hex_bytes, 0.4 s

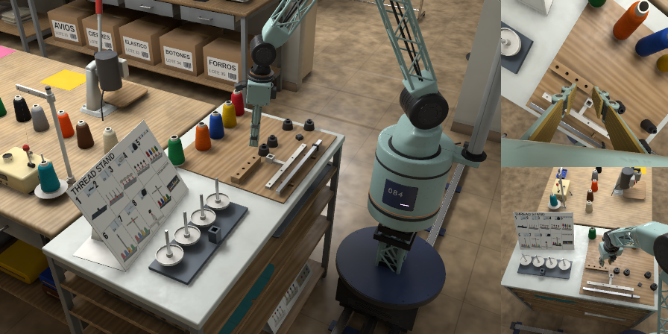R 11 1020 1618, -8 100 -1, 6 1 100, 42. Camera 1155, 0 58 81, 100 0 0

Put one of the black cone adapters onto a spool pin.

68FB798BB7EC826A19C26
